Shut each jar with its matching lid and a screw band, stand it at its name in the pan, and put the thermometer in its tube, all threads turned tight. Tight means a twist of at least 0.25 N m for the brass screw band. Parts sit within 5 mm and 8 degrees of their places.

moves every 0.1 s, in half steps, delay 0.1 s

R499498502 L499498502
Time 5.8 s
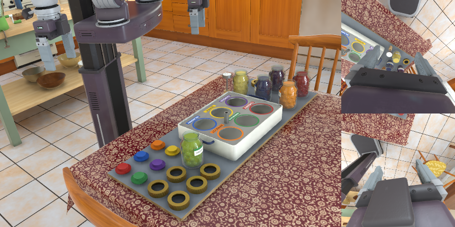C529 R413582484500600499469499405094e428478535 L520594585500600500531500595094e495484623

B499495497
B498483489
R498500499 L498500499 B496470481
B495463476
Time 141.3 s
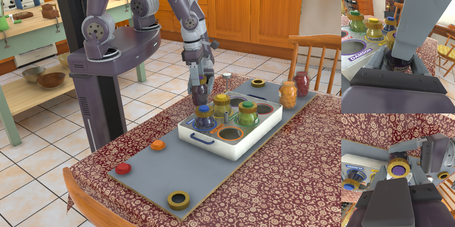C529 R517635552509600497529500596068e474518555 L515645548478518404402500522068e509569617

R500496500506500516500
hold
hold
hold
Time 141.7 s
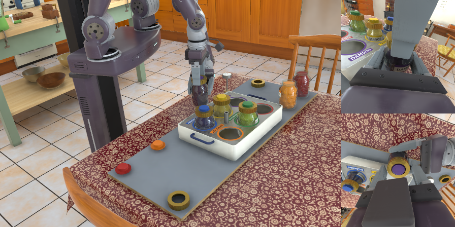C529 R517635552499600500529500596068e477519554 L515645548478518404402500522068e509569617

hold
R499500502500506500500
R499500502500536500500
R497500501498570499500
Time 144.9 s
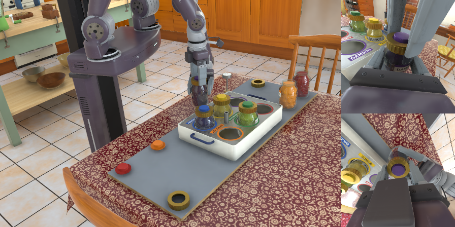C529 R517636552499600500472500596067e478520554 L515645548479517404402500522068e509570617

hold
R497498501500494500500
R497498501500462500500
R499498502500428500500
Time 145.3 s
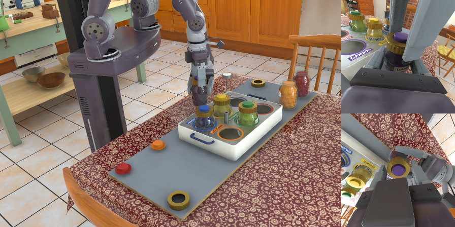C529 R517636552500600500479500598069e478520554 L515645548479518404402500521068e509569617

R499498502500402500500
R498498499502388501500
R498498499502384501500
R498498499502382501500
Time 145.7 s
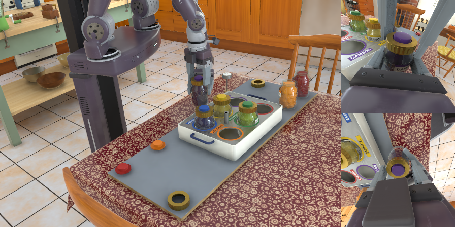C529 R517636552500600500424500565069e478520554 L515645548479518404402500521068e509569617

R497498501502382501500
R497498501502382501500
R499498502501382498500
R499498502501382498500
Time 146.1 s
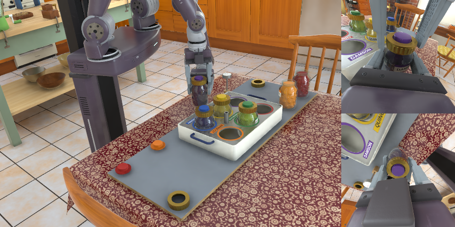C529 R517636552499600500401499483069e478520554 L515645548479518404402500521068e509569617

R497498501502382501500
R497498501501384503500
R498500499500394500500
R500498500500412500478
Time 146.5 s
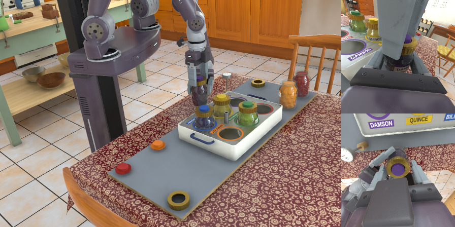C529 R517636552499600500449500414069e478520554 L515645548479518404402500521068e509569617

R497498501500448500500
R497498501500480500500
hold
R497498501500506500500
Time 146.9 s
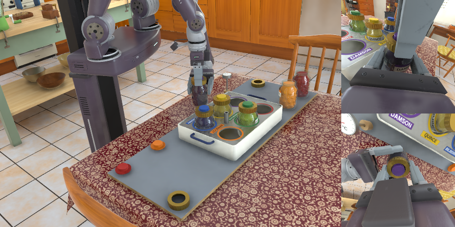C529 R517636552500600500489500401058e478520554 L515645548479518404402500521068e509570617

R497498501500538500500
R497498501500572500500
R497500501500598500500
R497500501498612499500
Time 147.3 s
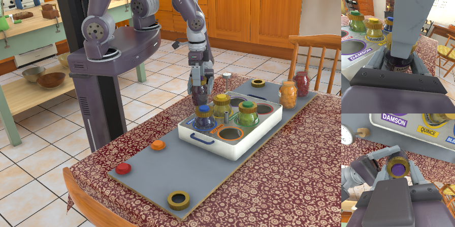C529 R517636552500600500463500407058e478520554 L515645548479518404402500522068e509569617

R497498501498616499500
R499498502499616497500
R499500502499618497500
R497500501499618497500
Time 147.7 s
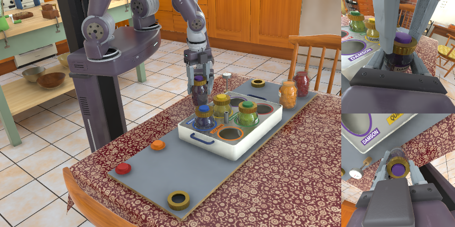C529 R517636552499600500406499465058e478520554 L515645548479518404402501522068e509569617

R497498501499618497500 L498496499499500502500
R498498499497620496500
R499498502497620496500
R499500502497616496500
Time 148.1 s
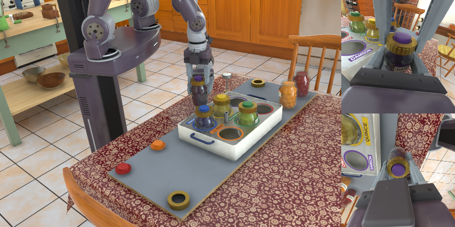C529 R517636552499600500413499550058e478521554 L515645548479517404402502522068e509570616

R499500502497604496500
R498498499496590498500
R498498499498560499500
hold
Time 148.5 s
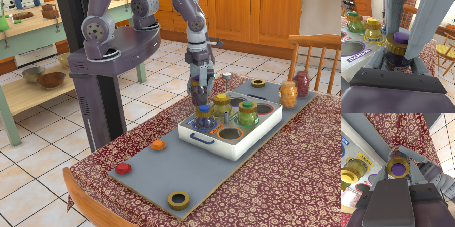C529 R517637552499600500470500595059e478521554 L515645548477517404403501524068e510570616

hold
L502498501502492501500
hold
L500498500502492501500
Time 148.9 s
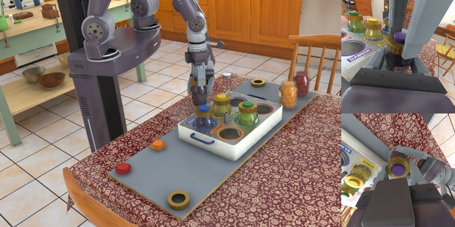C529 R517637552499600500478500597058e478521554 L515645548477517404403500524068e510570616

hold
L500496500502492501500
hold
hold
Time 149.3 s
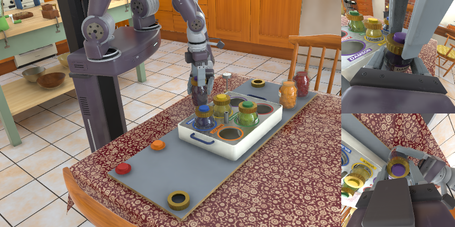C529 R517637552499600500477499597058e478521554 L515645548478518404403500523068e509570616

L500500500500498500526
hold
hold
hold
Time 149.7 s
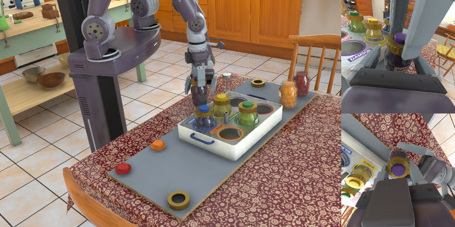C529 R517637552500600500480500598058e478521554 L515645548477517404403500523094e509570616

R497490501 L499498506
R500466500 L502498532500504500500
R505442498500502500500 L507498563500510500500
R531436486500506500500 L514498591500512500500
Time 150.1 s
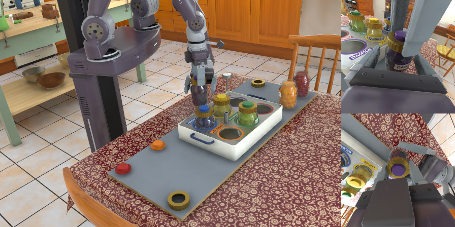C529 R517633552499600500480500598058e475518554 L516645552476518404403500524094e511569621

R559444471500508500500 L521498603500510500500
R581462457499510497500 L540498601500498500500
R591478451499512497500 L561498590500482500500
R594490448499510497500 L587498564500464500500
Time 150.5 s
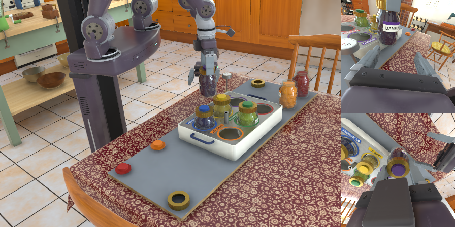C529 R528624546499600500486500599058e478518552 L521645571474518405404500527094e516569632

R591496449499510497500 L603498539500452500500
R574498458499508497500 L593496518500458500500
R552498470 L570496507500472500500
R528496483499502497500 L539498503501484498500
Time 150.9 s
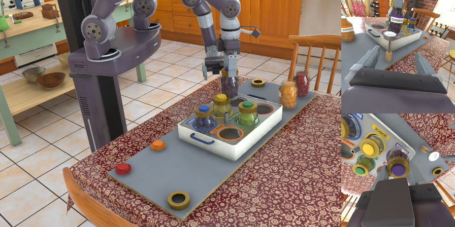C529 R548624535499600500493500600058e490530546 L543645580503517402400500497094e518570641

R512496493 L516498503501492498500
hold
hold
L500498500
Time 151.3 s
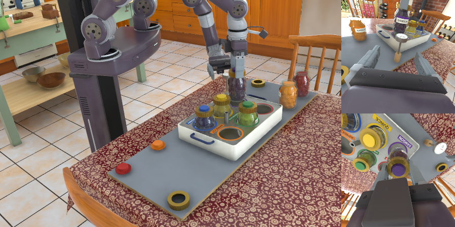C529 R551624534500600500494500600058e491531545 L546645581508517402400500492094e518570641

hold
L498498499
hold
hold
hold
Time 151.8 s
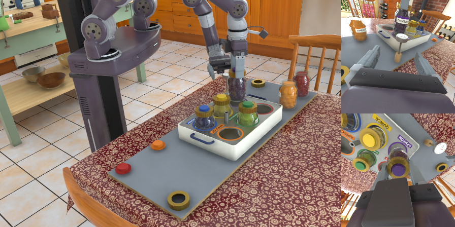C529 R551624534500600500494500600058e491531545 L547645581508518402400500492094e518570641

R495514497
R494534495
R493548497
R496548498
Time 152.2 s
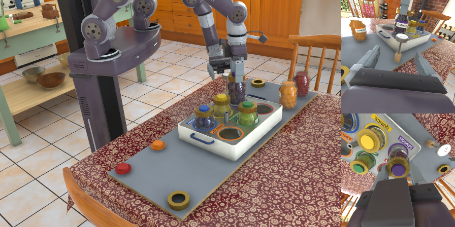C529 R550629533500600500494500600058e492533545 L546645581508518402400500492094e518570641

R497542501
R498532499
R496524500
R497516501
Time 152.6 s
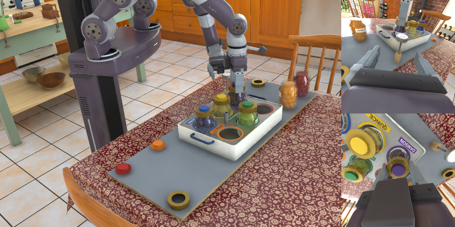C529 R550639533500600500494500600058e495538544 L547645581508518402400500492094e518570641

R497508501
R498502499500502500514
hold
hold
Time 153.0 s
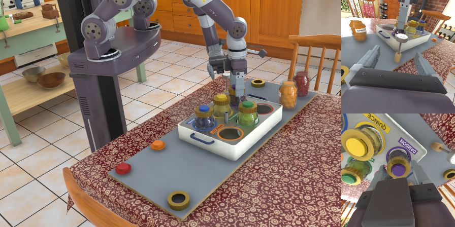C529 R550641533500600499494501600072e496540544 L546644581508517402400500492094e518570641

R497500501
hold
hold
hold
R496468498 L509498500500496500500
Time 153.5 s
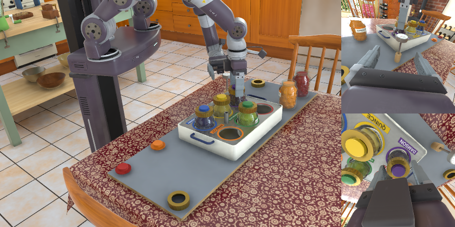C529 R550641533500600500495500600072e496540544 L546645581508518402400500492094e518570641

R493440497503498499500 L521498499500492500500
R477426487503494499500 L529496496500490500500
R460428472500488500497 L536496495500488500500
R439450457500482500500 L544498497500486500500
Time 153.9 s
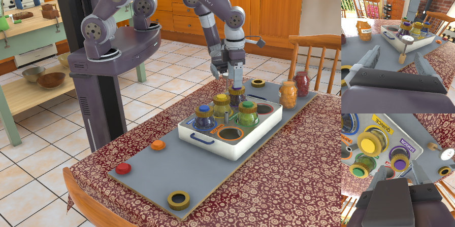C529 R547629531501600500492500600072e492533543 L552644580514517402401500486094e518570640

R421476444499478502497 L548498497500486500500
R412500438501476503500 L551496496500484500500
R409512436501478503500 L551496496500484500500
R407518435500478500500 L551498496501484498500
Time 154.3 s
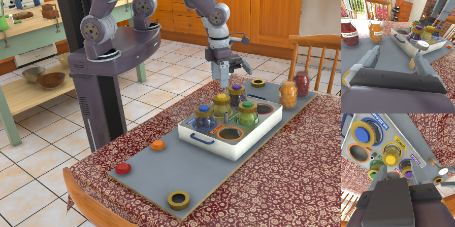C529 R532626519500600501476499597068e482524539 L562644579524517404403499476094e520571639

R407520435500478500496 L551498496501486498500
R407520435499480502500 L551498496500486500500
R409520436499482502500 L550498498502484501500
R409520436499484502500 L550496498502484501500
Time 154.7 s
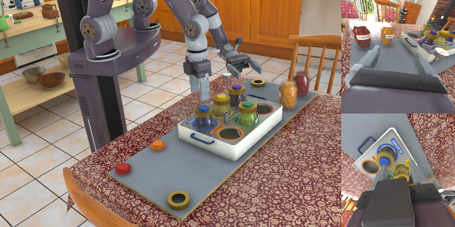C529 R512630505501600501462500592064e473520531 L573644578533517407406500466094e522573638

R410520434499486502496 L550496498500486500500
R409520436499486502500 L550498498501486498500
R409520436500486500500 L550498498501486498500
R407520435498488499500 L552496498500486500500
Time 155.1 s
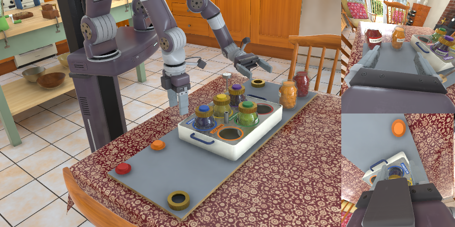C529 R494634492500600501452499588060e465520522 L585644577543517411410500457094e523575636

R407520435497488501497 L550498498500486500500
R410520434499488502500 L550498498500486500500
R412520435499488502500 L549498499500486500500
R409522436499488502500 L549496499500488500500
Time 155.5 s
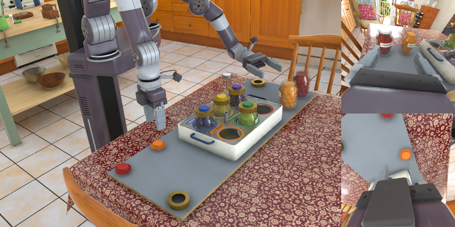C529 R475639478501600501445499583057e455522513 L596643576551517416414500448094e526578634

R409522436497486501496 L547496499500488500500
R411526437497486501500 L540498499502488501500
R416532439499486502500 L531498500503490499500
R438538454499488502500 L524498501500494500500
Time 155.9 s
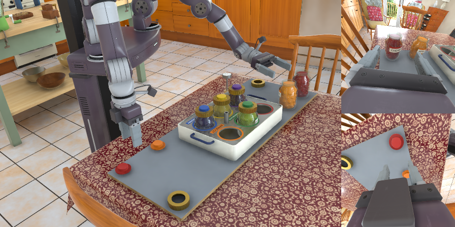C529 R456644464501600501437500577053e445527503 L605643576558517420419500442094e528580632

R463538475 L519498502500496500500
R483524489 L512498503500496500500
R493510497497498501500
L499498502
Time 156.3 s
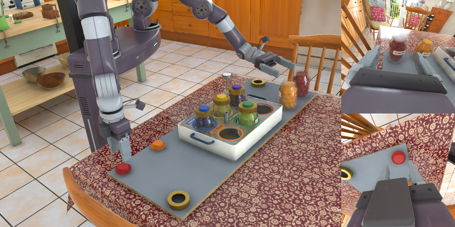C529 R449651459500600501433500575053e441534496 L609643575560518422421500439094e529582632

R499500502500500500500 L499498502
R499498502
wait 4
L498498504
hold
hold
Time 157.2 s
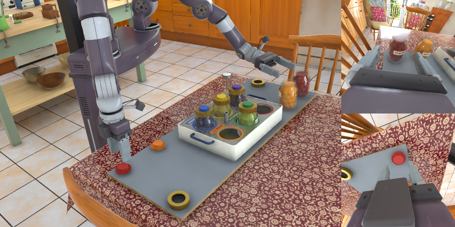C529 R449651459500600500433500574053e441534496 L609643576560518422421500439094e529582632

hold
R498516504 L517512479
R498534504498500499500 L534526457
R499542502 L544530441500502500500
R499538502 L547522440
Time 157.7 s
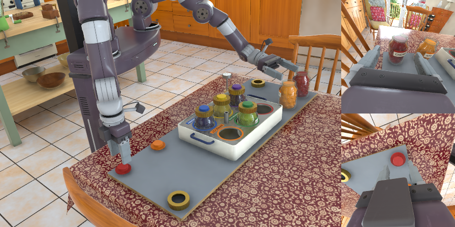C529 R449655459500600500433500574053e441537495 L613646571560517422421500439094e530587629

R498530504 L540514448
R498522504e504518487 L530506461
R499512502e504510487 L517502479
R499504502 L507500490
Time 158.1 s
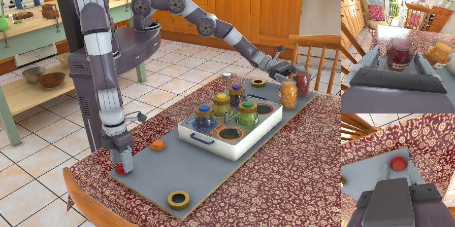C529 R449662459500600500433500574053e442542492 L621650560559517421420500440094e533600624

hold
hold
hold
R499498502500500500467 L498496504500500500464
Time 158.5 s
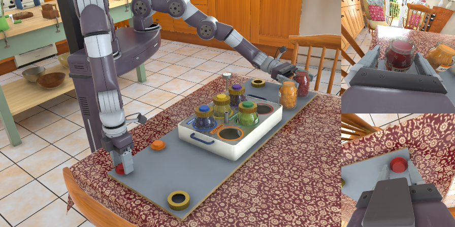C529 R449663459500600500433500574053e442543491 L622650558559517421420500440094e533602623

hold
L499498502
hold
hold
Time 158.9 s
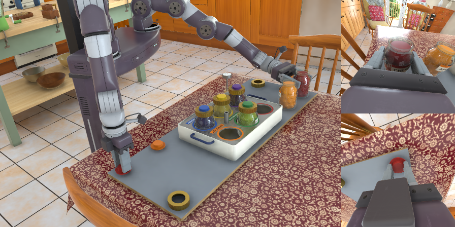C529 R449663459500600500433500574031e442543491 L622650558559517421420500440069e533602623

hold
R506474514500494500500 L496486505
R516452530500484500500 L492474512
R533448556500466500500 L478466527
R547460578500450500500 L461472539499502497500
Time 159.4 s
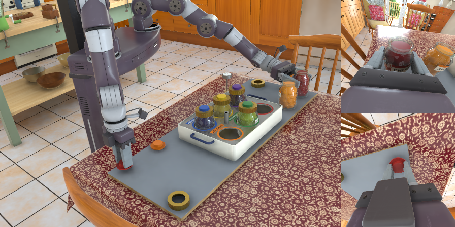C529 R451657463500600500427500569031e444535496 L621648560559518422420500440069e532595624

R556468591500440500500 L446480538499508497500
R558472595503436499500 L439486530498514499500
R560472596503432499500 L433492523498516499500
R562474597503428499500 L433494519498518499500
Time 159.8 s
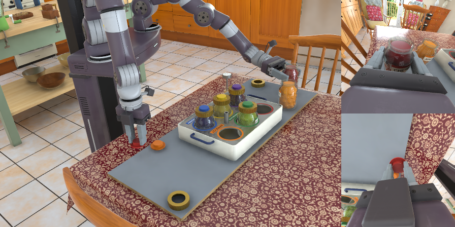C529 R462651479500600499407500536031e451529505 L611645566556518419418500443069e530588628

R561474599503426499500 L430492515498520499500
R561474599503424499500 L429492514498520499500
R559472598501422498500 L428492516498520499500
R560472596503420499500 L427494513498522499500
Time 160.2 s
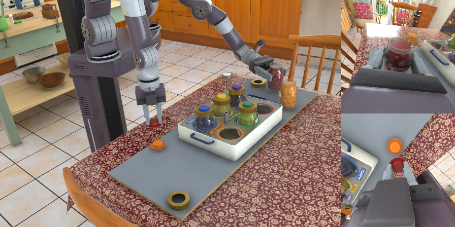C529 R476646500499600499401499484031e460522519 L597645570545518412411500454069e527582631

R560474596503418499500 L427494513498522499500
R562474597503416499500 L427494513498522499500
R562474597503418499500 L427494513498522499500
R562474597503420499500 L426494515498522499500
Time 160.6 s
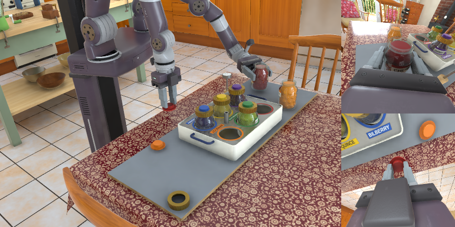C529 R489640520500600499428499431030e466517534 L582645573531518407405500468069e525578635

R563472595503420499500 L426494515498522499500
R563472595503422499500 L427494513498522499500
R563474595503424499500 L427494513500524500500
R565474596503426499500 L426494515500524500500
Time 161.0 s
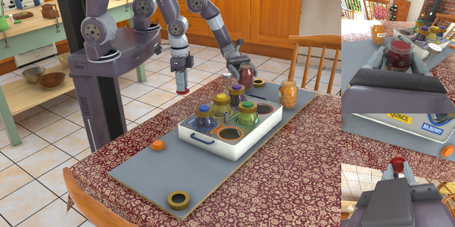C529 R502635540500600499477499403030e470515548 L567645577517517403401500483069e523575638

R564472598503430499500 L426494515498524499500
R562472597502432501500 L424496514498524499500
R563476595502438501500 L424494514498524499500
R565480596503444499500 L426494515498524499500
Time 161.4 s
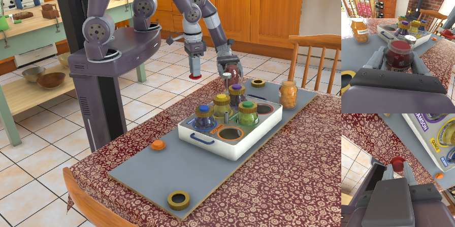C529 R516629561500600499529499404030e474515559 L551645580500518402400500500069e521573640

R564484598503454499500 L430496515498524499500
R563486595503462499500 L438496514498522499500
R551492578503472499500 L451496510500518500500
R537496556501482498500 L466496506500512500500
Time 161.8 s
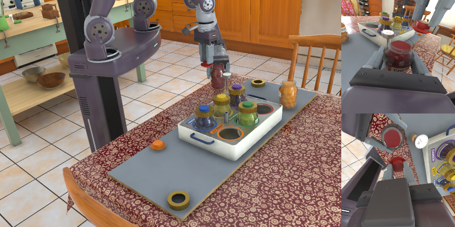C529 R529626581499600499560500420030e480520569 L537645583484517403401500516069e519571642

R520496532 L479494503
R507498512501498498500
R501498503 L496496500500502500500
hold
